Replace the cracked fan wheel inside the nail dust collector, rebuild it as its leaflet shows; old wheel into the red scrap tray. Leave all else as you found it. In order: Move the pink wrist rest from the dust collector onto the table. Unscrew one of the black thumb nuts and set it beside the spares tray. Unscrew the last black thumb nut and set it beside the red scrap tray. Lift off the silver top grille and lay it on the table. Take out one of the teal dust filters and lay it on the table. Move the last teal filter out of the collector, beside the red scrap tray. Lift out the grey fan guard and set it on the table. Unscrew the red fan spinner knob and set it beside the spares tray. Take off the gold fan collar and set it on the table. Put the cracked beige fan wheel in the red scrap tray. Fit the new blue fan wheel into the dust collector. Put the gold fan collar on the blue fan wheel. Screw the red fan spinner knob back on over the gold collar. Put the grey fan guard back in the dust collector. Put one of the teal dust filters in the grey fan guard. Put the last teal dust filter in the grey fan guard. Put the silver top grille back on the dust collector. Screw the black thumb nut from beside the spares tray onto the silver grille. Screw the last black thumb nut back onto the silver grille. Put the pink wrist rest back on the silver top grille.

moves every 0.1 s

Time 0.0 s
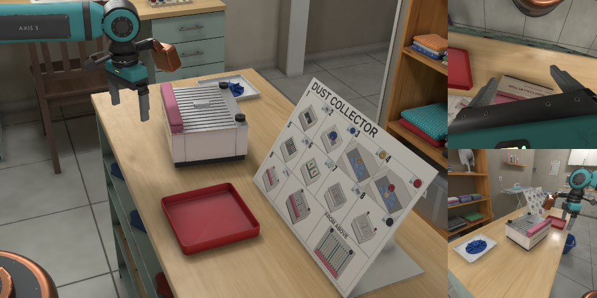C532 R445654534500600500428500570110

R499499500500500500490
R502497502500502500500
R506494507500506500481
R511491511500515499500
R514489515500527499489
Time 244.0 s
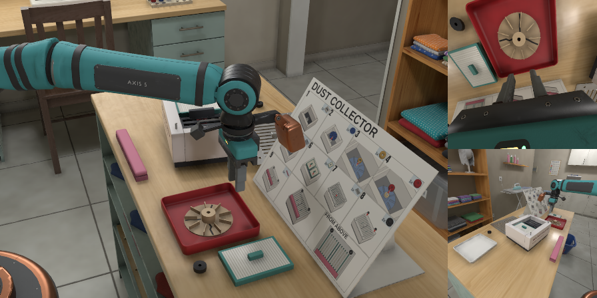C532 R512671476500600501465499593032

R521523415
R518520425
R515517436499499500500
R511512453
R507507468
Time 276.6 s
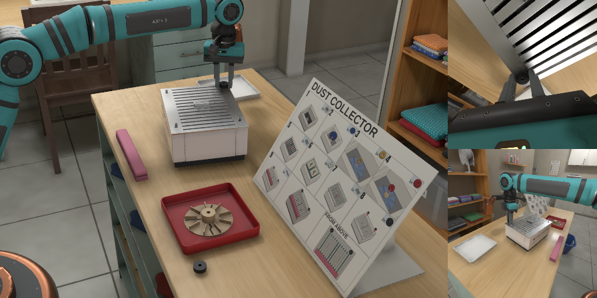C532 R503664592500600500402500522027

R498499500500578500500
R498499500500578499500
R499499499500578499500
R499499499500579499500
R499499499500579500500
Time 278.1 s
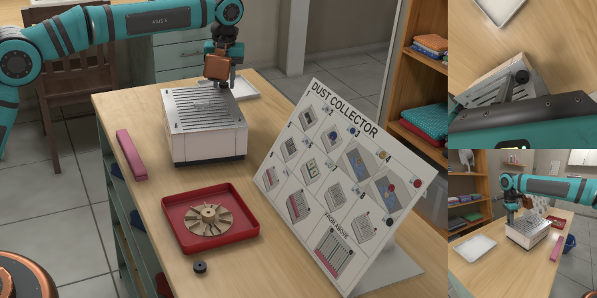C532 R503664591500600500599500484037

hold
R499499501500500500500
R499498500500478500500
R498497500500454500500
R498497500500435500500
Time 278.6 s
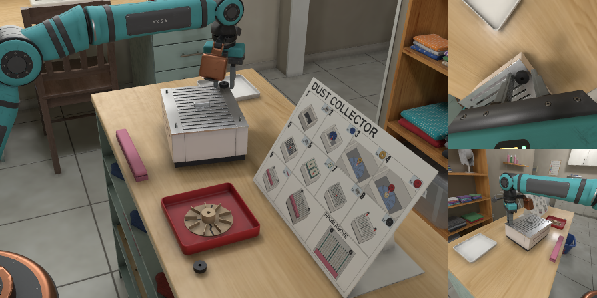C532 R503664592500600500599500489037

R498498500500426499500
R499499500500423499500
R499499500500422499500
R499498500500422499500
R498498500500422500500
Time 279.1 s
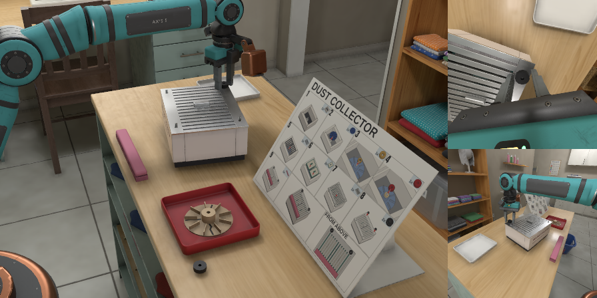C532 R503664592500600500562500578037

R498498500500422500500
R498498500500422500500
R499499500500422500500
R499499500500422500500
R499499499500422500500
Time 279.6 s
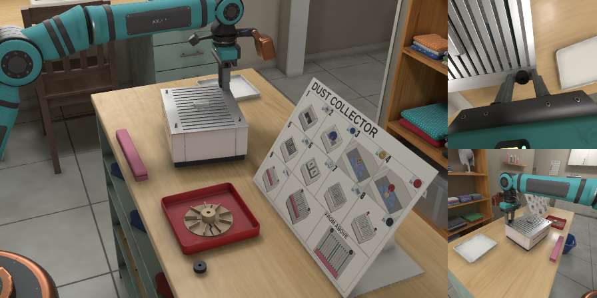C532 R503664592500600499464500593037

R499498500501421500500
R498498499501421500500
R498498500501422500500
R498498500500422500500
R499498500500422500500
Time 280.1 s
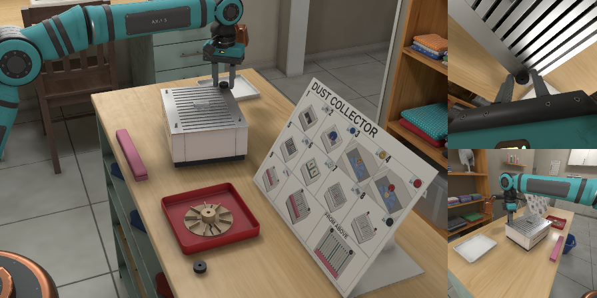C532 R503664592500600500401500515037

R499498500500422500500
R499499500500422500500
R499499500500422500500
R499499500500422500500
R499498500499422500500
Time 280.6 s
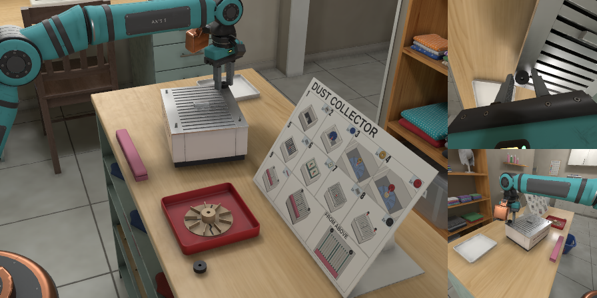C532 R503664592500600500437501422037

R498498500499425500500
R498498500499445500500
R498498500500467500500
hold
R499499500500496500500
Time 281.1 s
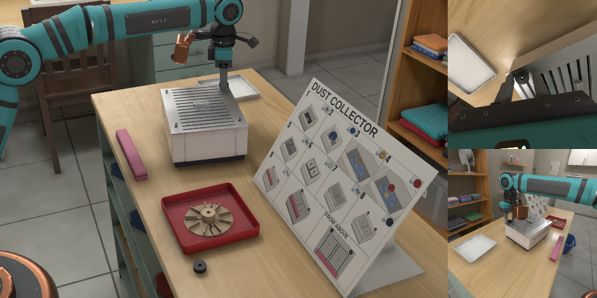C532 R503664592500600500501500400037

hold
hold
R498498500500500500463
R498498500
hold
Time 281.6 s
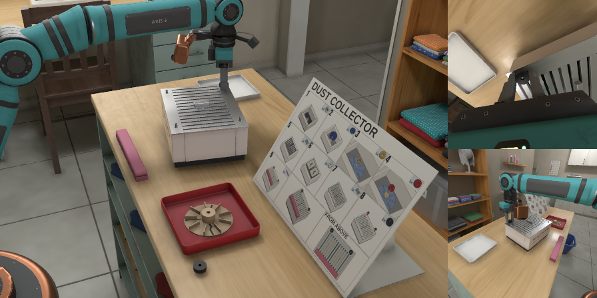C532 R503664592500600500502500400027

hold
R498498500500504500500
R498499500500523500500
R498499500500546500500
R498499500500565500500
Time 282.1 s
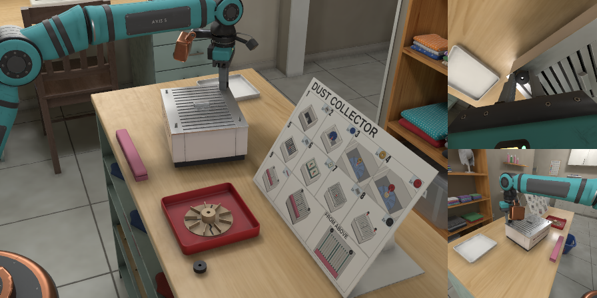C532 R503664592500600500476500403027

R498499500500574500500
R498499500500577500500
R498499499500578500500
R498499499500579500500
R498499499500579500500
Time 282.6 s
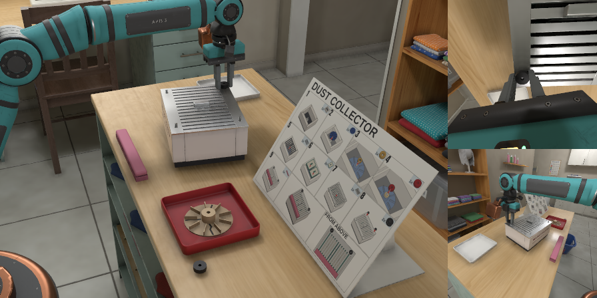C532 R503664592500600500405500470027

R498499500500579500500
R498499500500579500500
R498499500500579500500
R498499500500579500500
R498499500500579500500
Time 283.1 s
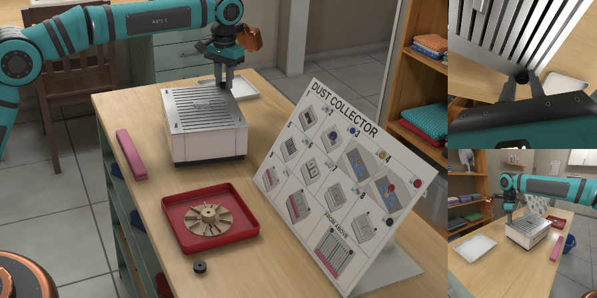C532 R503664592500600500426500567027

R498499500500579500500
R498499500500579499500
R498499500500579499500
R498499500500579499500
R498499500500579500500
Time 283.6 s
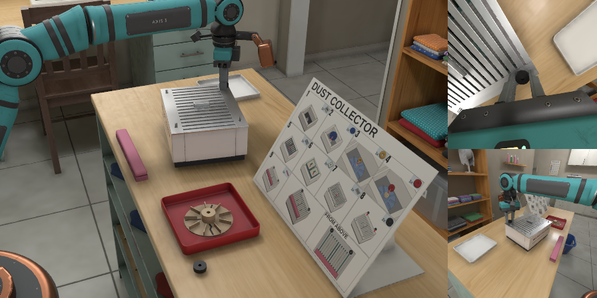C532 R503664592500600500521500598027

R498499499500578500500
R498499499500578500500
R498499500500578500500
R498499500500579500500
R498499500500579500500
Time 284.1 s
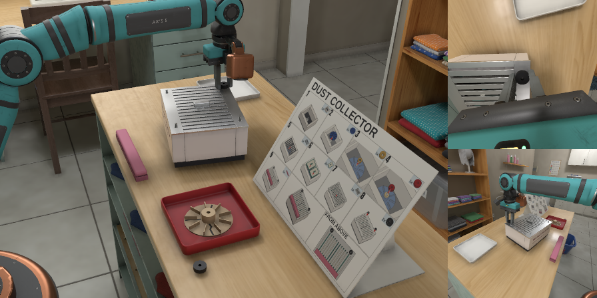C532 R503664592500600500595500531027

R498499500500575500510
R498499500500555500500
R498499500500533499500
hold
R499499500500501500500
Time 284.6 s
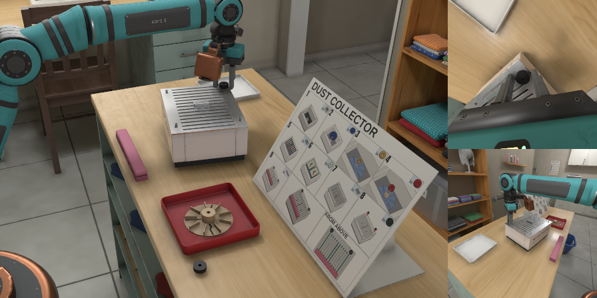C532 R503664592500600500596499472037

R499498500500478500500
R499498500500454500500
R499498500500435500500
R499498500500426500500
R499498500500423500500
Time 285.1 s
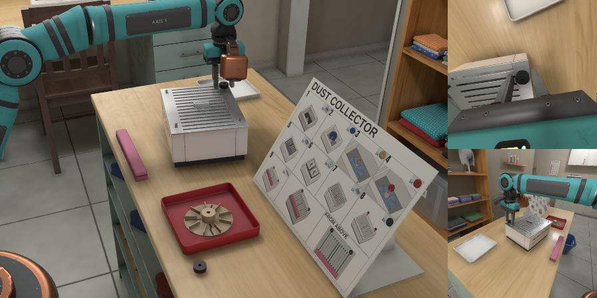C532 R503664592500600500593500537037

R499498500500422500500
R498498500500422500500
R498498500500422499500
R498498500500422499500
R498498499500421499500
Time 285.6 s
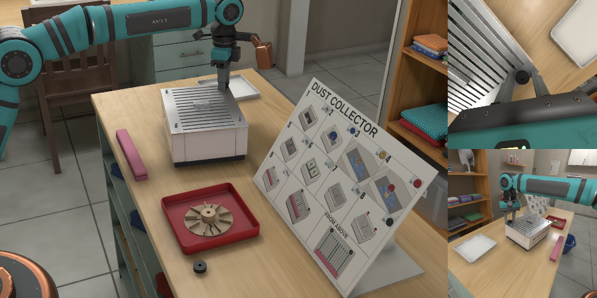C532 R503664592500600500515500599037

R499498499500421500500
R499499499500422500500
R499499500500422500500
R499499500500422500500
R498498500500422500500
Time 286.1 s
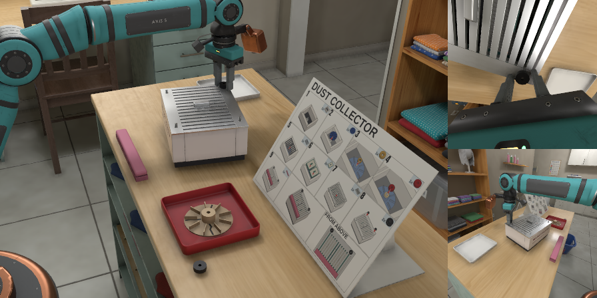C532 R503664592500600499422501562037

R498498500500422500500
R498498500500422500500
R499498500500422501500
R499499500500422501500
R499499500500422501500
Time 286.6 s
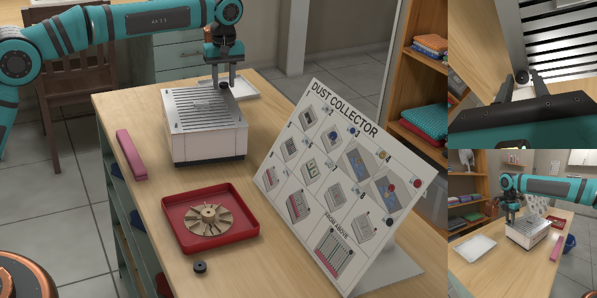C532 R503664592500600500407500464037

R499499500500422500500
R498498500500422500500
R499498500500421500500
R499498500499425500500
R499498500499445500500
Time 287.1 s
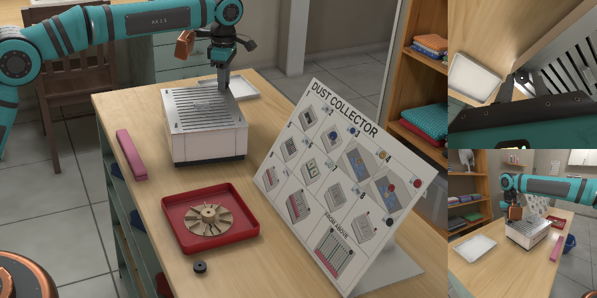C532 R503664592500600500483500401037

R498499500499468500500
hold
hold
R499498500500499500500
R499498500
hold
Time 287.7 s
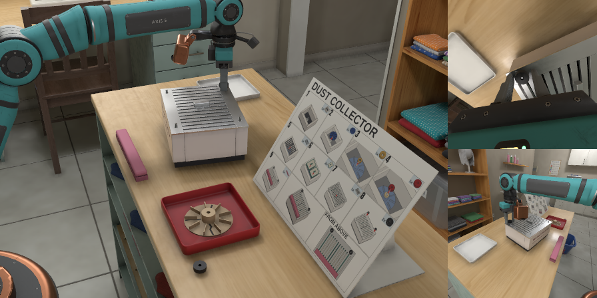C532 R503664592500600500502500400037

R499498500500500500463
hold
hold
hold
R498499500500504500500
R498499500500523500500
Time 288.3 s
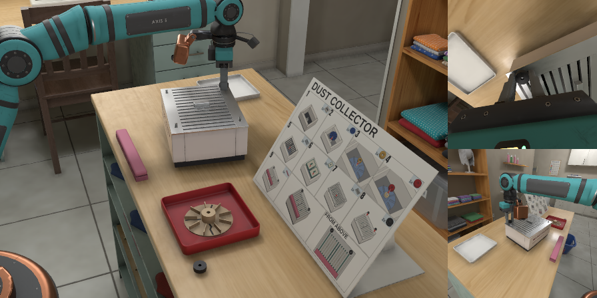C532 R503664592500600500501500400027

R498499500500546500500
R498499500500564500500
R498499500500574500500
R498499500500577500500
R498499500500578500500
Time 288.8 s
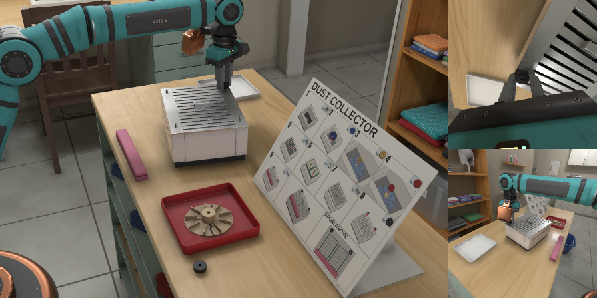C532 R503664592500600500432500427027

R498499499500578500500
R498499499500578500500
R498499499500578500500
R498499499500578500500
R498499500500578499500
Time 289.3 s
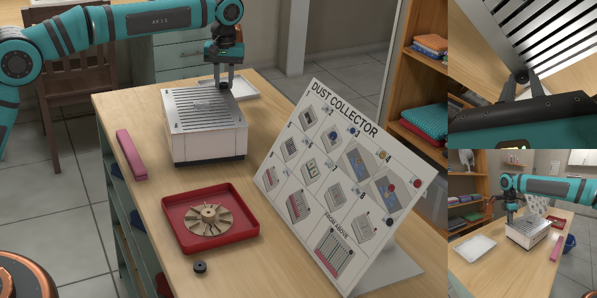C532 R503664592500600500402500522027

R498499500500578499500
R498499500500578499500
R498499500500578499500
R498499499500578499500
R498499499500578500500
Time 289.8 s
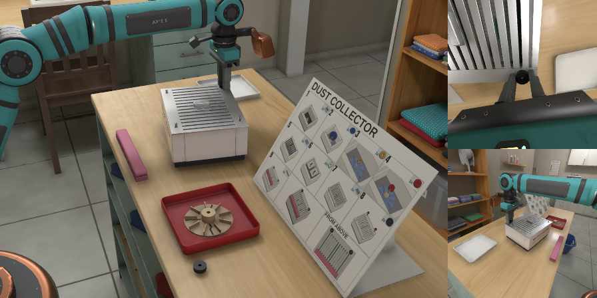C532 R503664592500600500469500595027

R498499499500578500500
R498499500500577500500
R498499500500568500500
R498499500500557500500
R498499500500549500500
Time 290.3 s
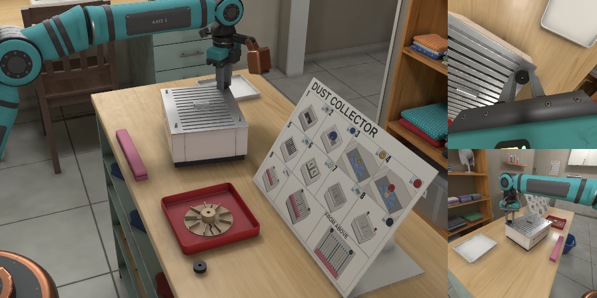C532 R503664592500600500561500579027

R498499500500544500500
R498499500500543500500
R498499500500542500500
R498499500500542500500
R498499500500542500500
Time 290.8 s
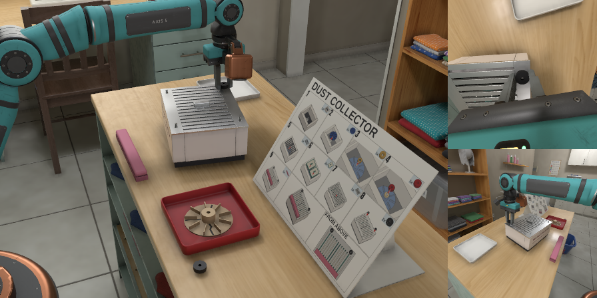C532 R503664592500600500594500533027

R498499500500543500500
R498499500500543500500
R498499500500543500500
R498499500500541500500
R498499500500534500500
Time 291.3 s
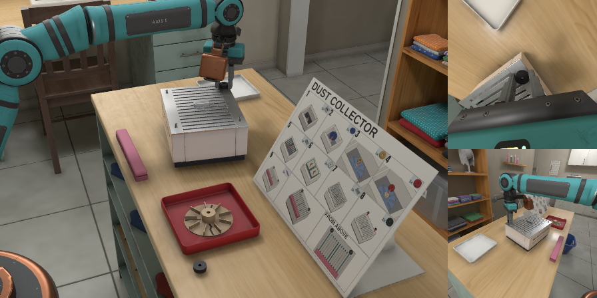C532 R503664592500600500597500477027

R499498500500500500500
hold
hold
hold
hold
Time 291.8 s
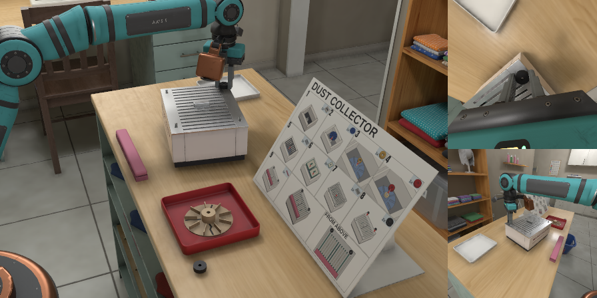C532 R503664592500600500597500476027

R498498500500499500517
hold
hold
hold
R499499500
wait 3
R498497500
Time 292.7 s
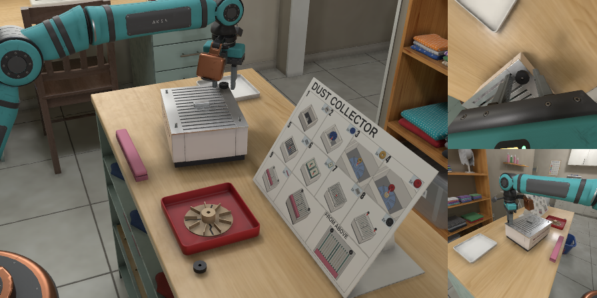C532 R503664592500600500597500477044

R498491500
R498482498
R498473490500499499500
R497467477500498499500
R495472454500494500500
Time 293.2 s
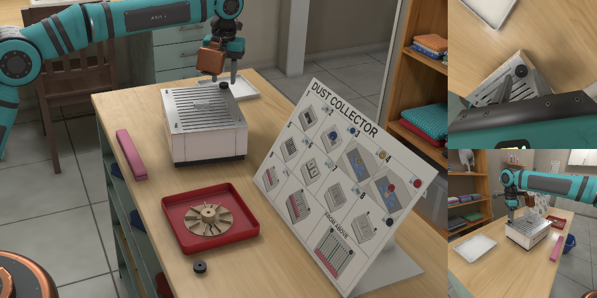C532 R503658589500600500597500477044

R493480433500489500500
R493492417500482500500
R492500411500475500500
R492505409500470500500
R491507408499467500500
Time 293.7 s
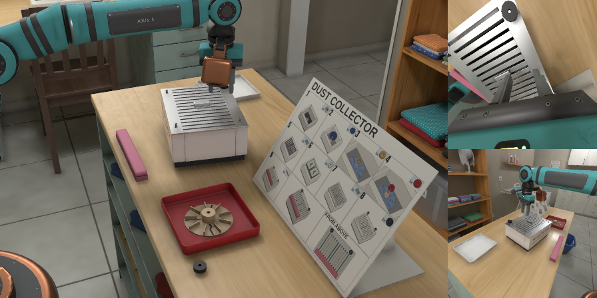C532 R501655560500600501600500501044

R491509407499465499500
R491510407499465499500
R491513407499464499500
R491514408499464500500
R492517408499464500500
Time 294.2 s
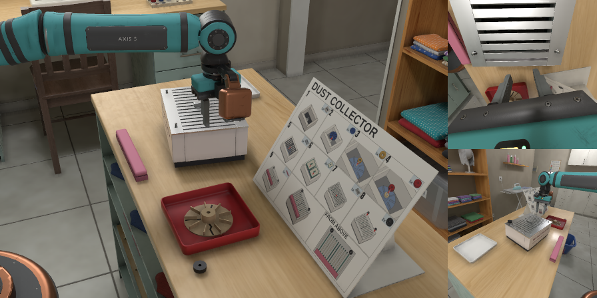C532 R499659525500600501589500546044

R491519409499464500500
R492521409499464499500
R492523409499464499500
R492523409499465499500
R492524410499465500500
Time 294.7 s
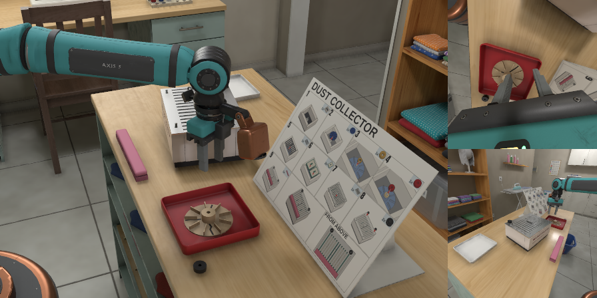C532 R496667491500600501557499582044

R491524410499465500500
R492524410499466500500
R492523411499471500500
R492522415499476499500
R493520425499484500500
